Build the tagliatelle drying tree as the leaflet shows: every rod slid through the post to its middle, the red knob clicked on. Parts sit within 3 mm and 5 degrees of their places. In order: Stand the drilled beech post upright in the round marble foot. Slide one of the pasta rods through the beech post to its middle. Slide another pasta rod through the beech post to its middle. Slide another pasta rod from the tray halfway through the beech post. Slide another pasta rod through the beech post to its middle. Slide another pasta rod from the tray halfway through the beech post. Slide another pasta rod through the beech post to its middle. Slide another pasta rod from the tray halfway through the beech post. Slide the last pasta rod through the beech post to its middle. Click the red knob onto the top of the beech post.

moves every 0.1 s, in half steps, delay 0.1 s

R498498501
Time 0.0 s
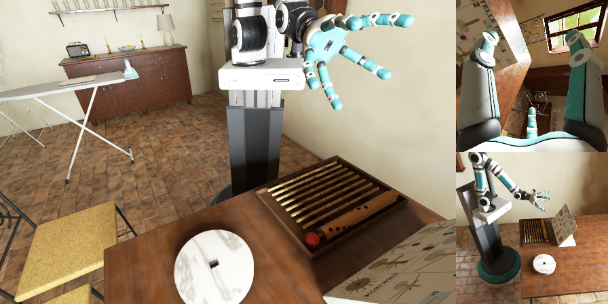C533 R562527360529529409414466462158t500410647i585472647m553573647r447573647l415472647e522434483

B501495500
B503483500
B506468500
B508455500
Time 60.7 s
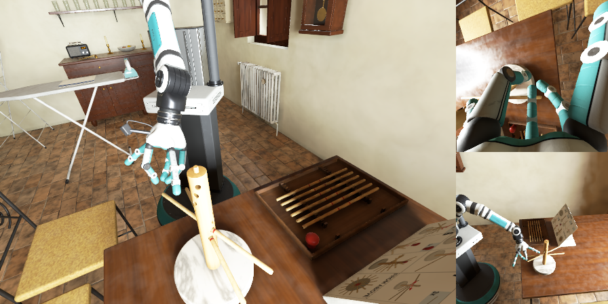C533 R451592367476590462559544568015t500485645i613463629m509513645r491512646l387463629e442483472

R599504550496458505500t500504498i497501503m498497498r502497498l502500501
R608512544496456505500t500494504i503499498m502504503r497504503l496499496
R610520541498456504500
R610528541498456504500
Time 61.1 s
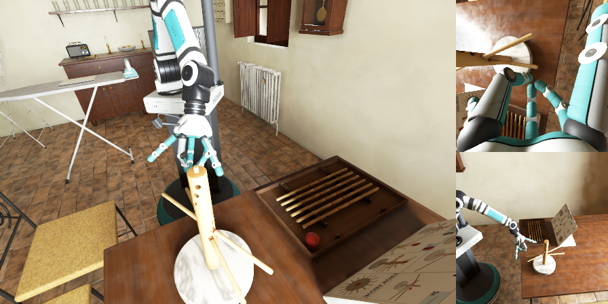C533 R475594377487588453531548582014t500485646i613463629m509512646r491512646l388464630e447479481

R608534542499458503500m501501501
R607538540498458501500r500501500
R603544538498460501500
R602548539498460501500
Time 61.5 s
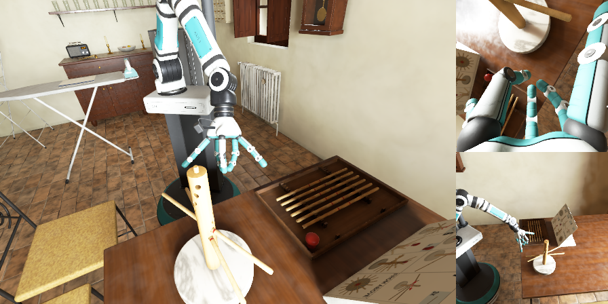C533 R499603386500587450503550587017t500483647i613463629m510513647r490513647l387463629e455482480

R601552537500462500500
R598554537500462500500
R596558533500464500500
R590558532500468500500
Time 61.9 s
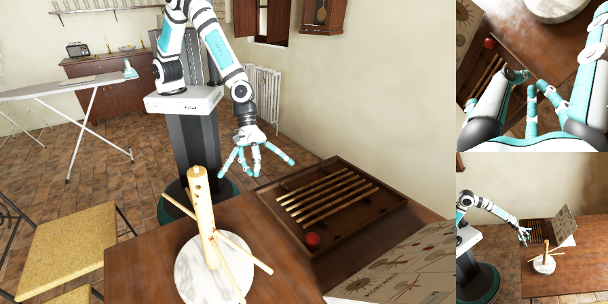C533 R521615393512587452478550584017t500483647i613463629m510513647r490513646l387463629e466488477

R578556528500472500500
R565548522499476498500
R545542511499484498500
R529538500499490498500
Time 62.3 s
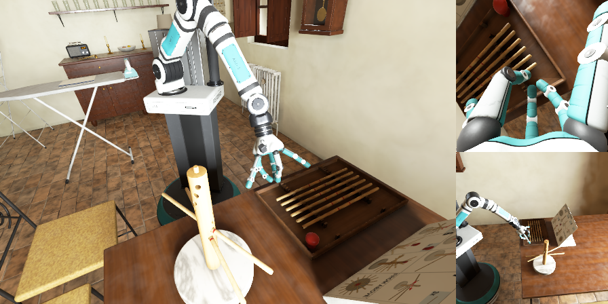C533 R536627397520587455463550579017t500483647i613463629m510513647r490513646l387463629e474497474

R517532494
R511524491
R504514495
R500502500500498500500
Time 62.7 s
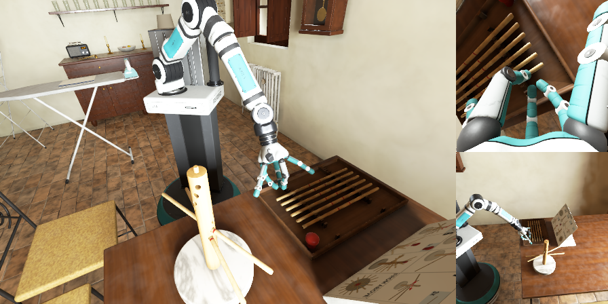C533 R539633396521587455462550578017t500483647i613463629m510513647r490513646l387463629e477501472

hold
hold
hold
R501510497501500497500
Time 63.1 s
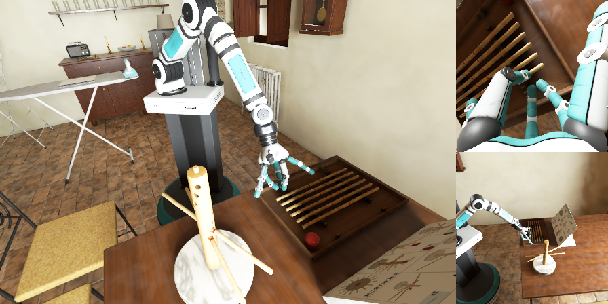C533 R539632396522587455461550578017t500483647i613463629m510513647r490513646l387463629e477501472

R500520493
R501522490
R502516492
R503514493
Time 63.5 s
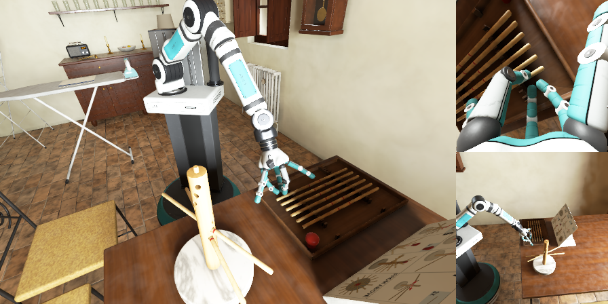C533 R540637394523587456462550578017t500483647i613463629m510513647r490513646l387463629e479505469

R503516493
R503514493
R502508496
R500504500
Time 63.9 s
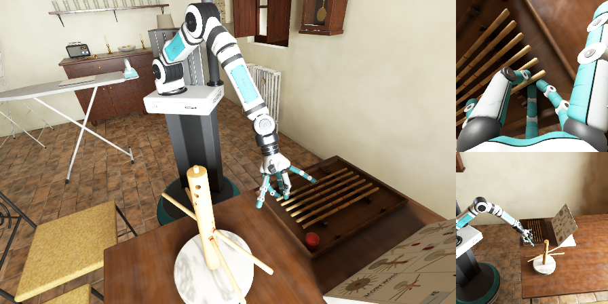C533 R541640392523587456462550578017t500483647i613463629m510513647r490513646l387463629e480508468

hold
hold
R498496501t500503499m499498500r501499500
Rt500506499m497496500r503496500
Rm497496500
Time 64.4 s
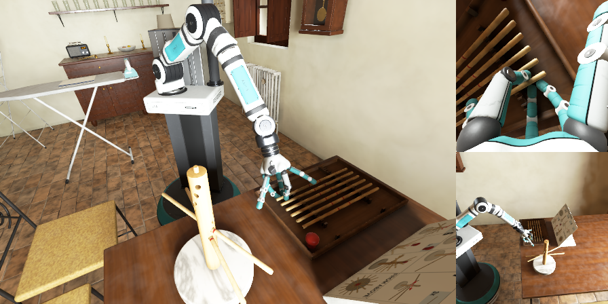C533 R541640392523587456462550578014t500486647i613463629m509512647r491513647l387463629e480508467

Rt500505500m497495500r503496500
Rt500499500m499499499
Rt500510494i498501501m494492494r505492495l502501502
Rt500521486i496501504m489484487r511485488l505501504
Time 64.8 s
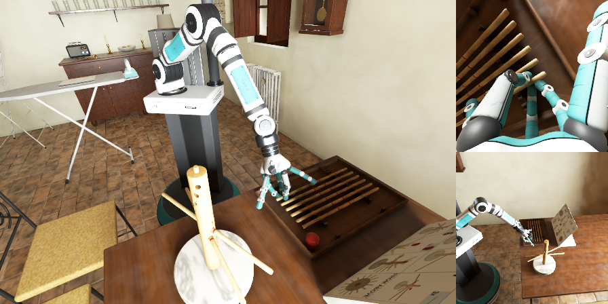C533 R541640392523587456462550578010t500487647i613463629m507510647r493510647l387463629e480508467

Rt500528479i494502505m485480482r514480482l506502505
Rt500526480i494502505m486480483l506502505
R498488504i494502505l506502505
R495478508i494502505m487480484r513481484l506502505
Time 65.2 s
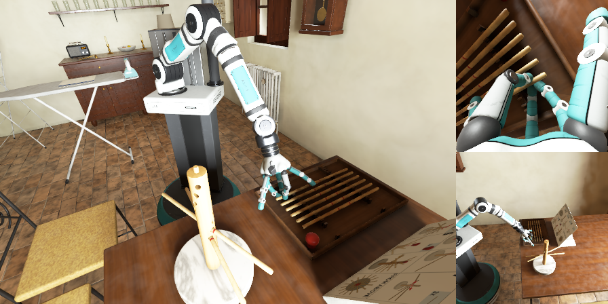C533 R541640392523587456462550578005t500490646i606466635m506509646r494509646l394466635e480508468

R494470509i494502504l506502504
R495464508i494502504l506502504
R499456506i494502504l506502504
R498452504i493502504l507502504
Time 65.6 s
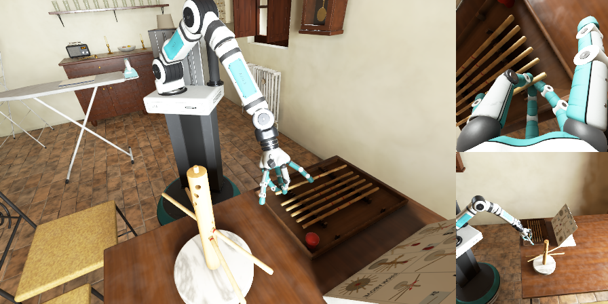C533 R540632393523587455462550578005t500490645i599468640m506509646r494509646l401468640e477503470

R498454504i493502504r512480484l507502504
R497462502l507502504
R499478503i496501502l505502503
hold
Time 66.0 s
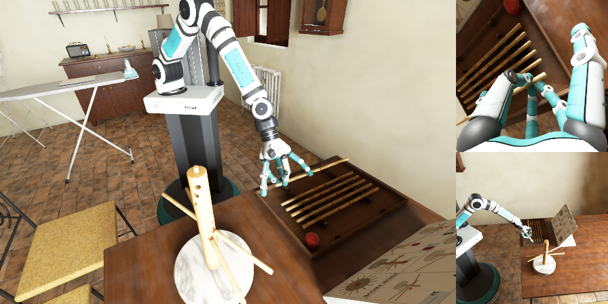C533 R540625393523587455462550578005t500490645i592470644m506509646r494509646l409470644e475498473

hold
R498496501i498501501
R498496501
hold
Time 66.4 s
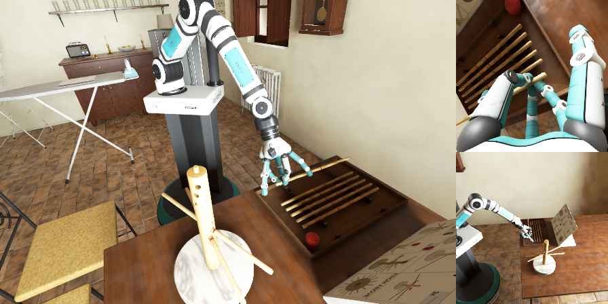C533 R540625393523587456462550578005t500490645i590471645m506509646r494509646l410471645e475498473

R495498503
R481494503500502500500
R463488502502506499500
R442482502501510497500
R428478504501512497500
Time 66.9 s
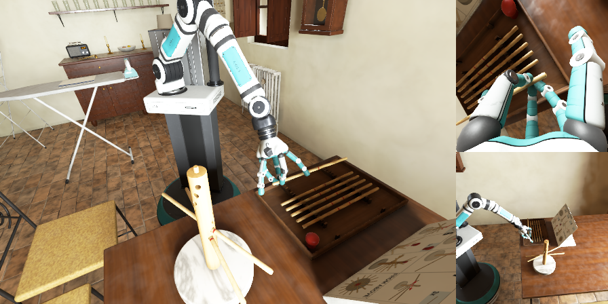C533 R535624393522587455464550579005t500490645i590471645m506509646r494509646l410471645e471495473

R414476504501514497500
R404474503501516497500i499500500m488480484r512479483
R400472503501518497500
R400472503502518499500
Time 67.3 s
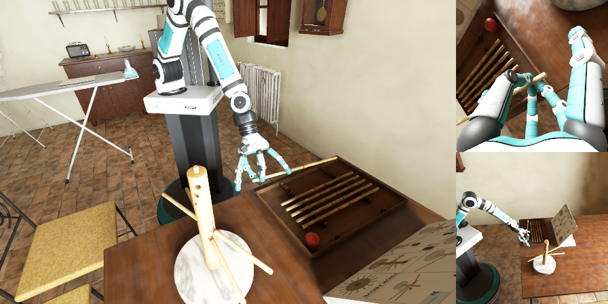C533 R516619393519587453474550583005t500490645i589471645m506509646r494509646l410471645e461487476

R398472502500518500500
R398472502499518498500
R398470502499520498500
R399470499500520500500
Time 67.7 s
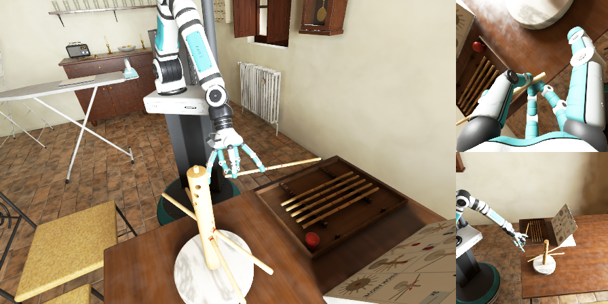C533 R494613393514586451487550585005t500490645i589471645m506509646r494509646l410471645e450480481

R401470498501518502500
R401468498501518502500
R400466496500518500500
R401466495498518501500
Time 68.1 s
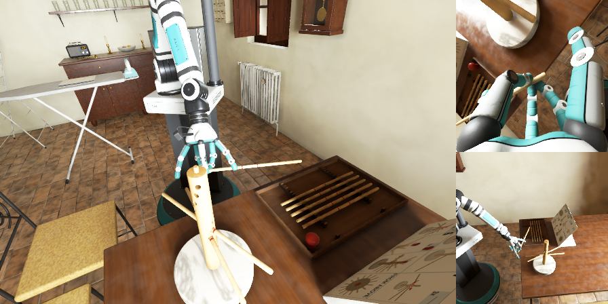C533 R472606392507586450498550587005t500490645i589471645m506509646r494509646l410471645e441475486

R402464492498518501500
R404462488500518500500
R402462485500518500500
R403462482498518501500m489480485r511478483
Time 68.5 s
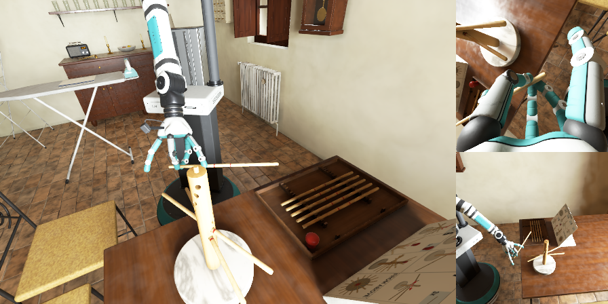C533 R451599390501586449510550586005t500490645i589471645m506509646r494509646l410471645e434472491

R402468478498516501500
R402474473499514503500
R401482469499514503500
R402488463498514501500
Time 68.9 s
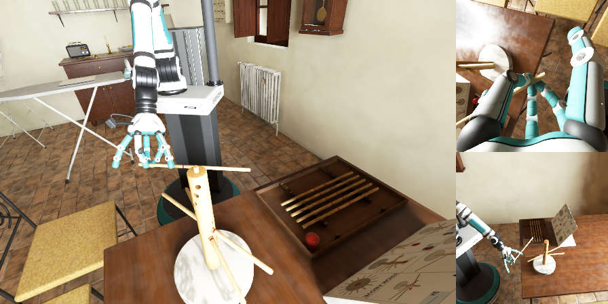C533 R430593384494586449519551584005t500490645i589471645m506509646r494509646l410471645e428472491

R403494458498514501500
R407494453498512501500
R416496448498508501500
R423498445498506501500
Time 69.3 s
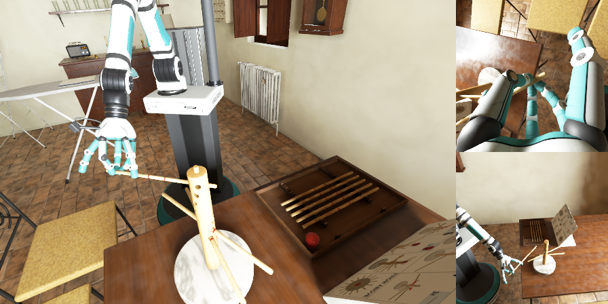C533 R410592374489586449527552581005t500490645i589471645m506509646r494509646l410471645e423475484

R437500448
R453504454500502500500
R478512469
R497518485
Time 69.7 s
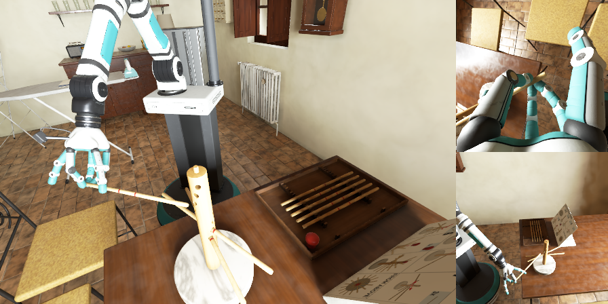C533 R399593364488586450528551581005t500490645i589471645m506509646r494509646l410471645e420479477

R504512495
hold
hold
hold
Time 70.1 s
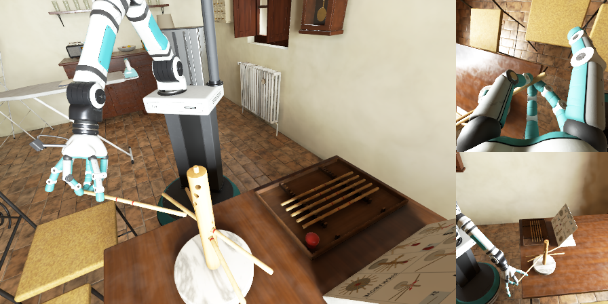C533 R399596361488586450528551581005t500490645i589471645m506509646r494509646l410471645e419481473

hold
R501496502
R506496501
R507498500
R509498499
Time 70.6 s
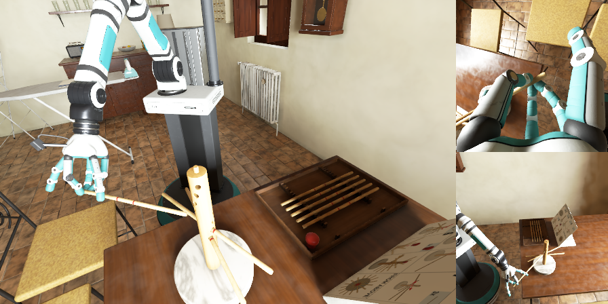C533 R400596361488586450529552581005t500490645i589471645m506509646r494509646l410471645e420481473

R509498499
R509498499m490479485r510477482
R509498499
R509498499
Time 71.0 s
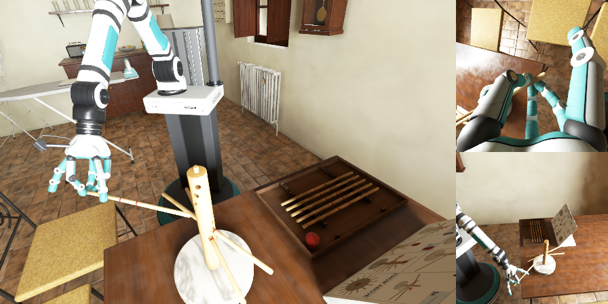C533 R402596360488586450528552581005t500489646i589471645m506508646r494509646l410471645e421481473

R509498499
R507498500
R507496500
R510496501
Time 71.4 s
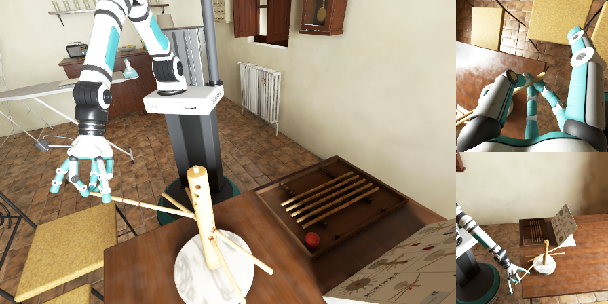C533 R404596360488586450529552581005t500489646i589471645m506508646r494509646l410471645e421481473

R510498501
R509498499
R508498497
R509498499
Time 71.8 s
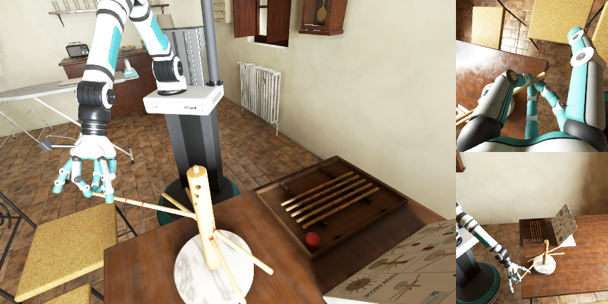C533 R406596359488586450528552581005t500489646i589471645m506508646r494509646l410471645e422481472

R507498500
R507498500m491480486
R507498500
hold
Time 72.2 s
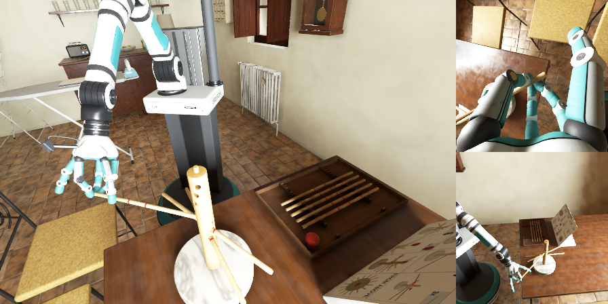C533 R408596359488586450528552581005t500489646i589471645m506508646r494509646l410471645e423482472

hold
hold
R507498500497500499500
R515500497
R524500496
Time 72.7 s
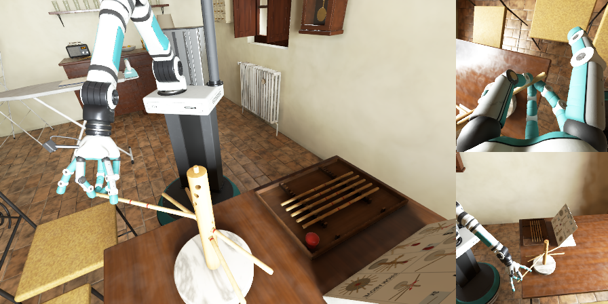C533 R410596358488585449528552580005t500489646i589471645m506508646r494509646l410471645e424482472

R529498493
R537498490
R543498486499502498500
R551498483
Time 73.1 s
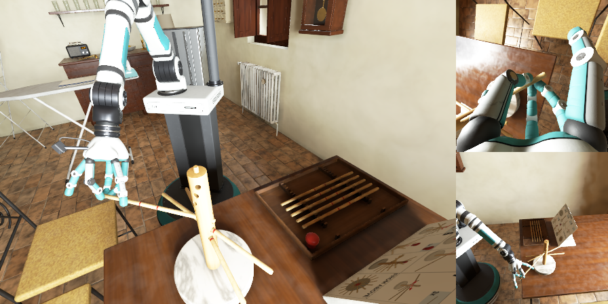C533 R418596355488585449529552580005t500489646i589471645m506508646r494509646l410471645e427483470

R558496483
R562496481
R563498480
R563498480
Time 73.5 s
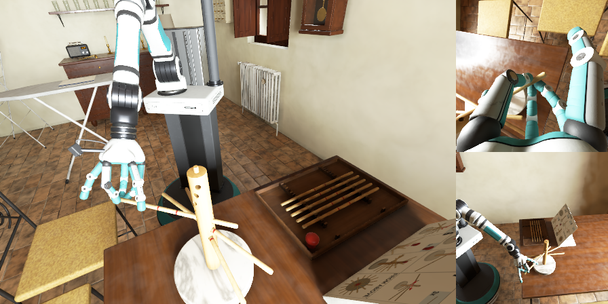C533 R431596351488585449529552580005t500489646i589471645m506508646r494509646l410471645e432485467

R562498481
R556496483
R550496484
R542496487
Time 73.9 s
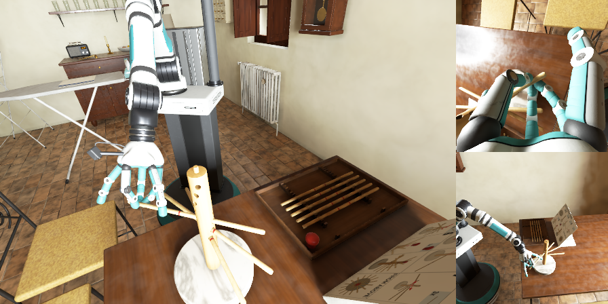C533 R444596347488585449529552580005t500489646i589471645m506508646r494509646l410471645e437488464

R535498491
R524498494
R518496495
R509496499
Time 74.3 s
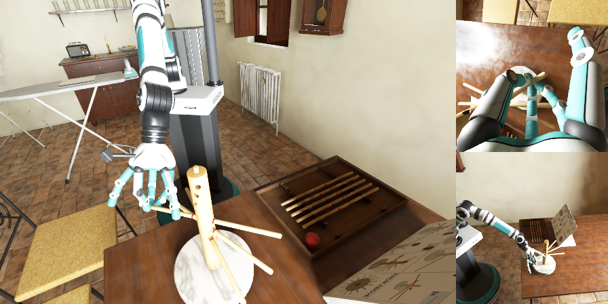C533 R450596344488585449529552580005t500489646i589471645m506508646r494509646l410471645e440490463

hold
hold
Rt501520486m493485490r509483487
Rt500507496m498495497r503493496
Rt500499500m500501500r499500500
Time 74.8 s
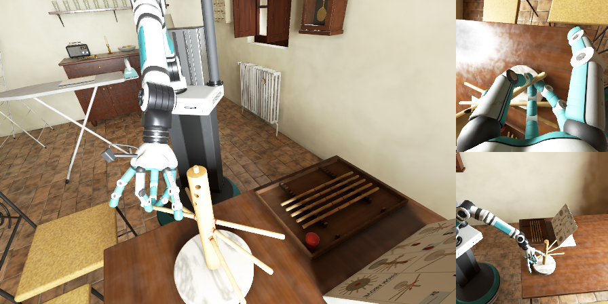C533 R451596344488585449529553580006t500489646i589471645m507508646r494509646l410471645e440490462

Rr499501500
Rm500501500
Rt500500499m501500499r500500499
Rt500498499m502502499r499502499
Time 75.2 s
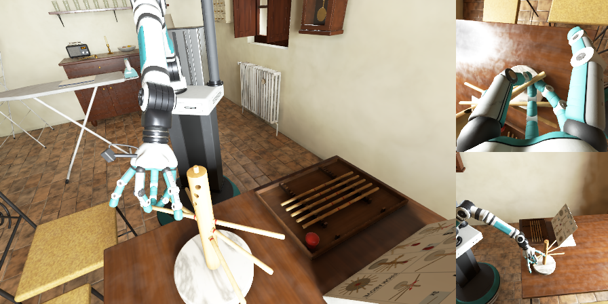C533 R451596344488585449529553580010t500487646i589471645m507510646r493511646l410471645e440490462

Rt500494500i508497496m504505500r496505500l492497496
Rt500493500i513496492r495506500l487496492
Rt500496501i513496492r496504501l484495489
R498496504t500500501i513496491m500501501r499501501l485495489
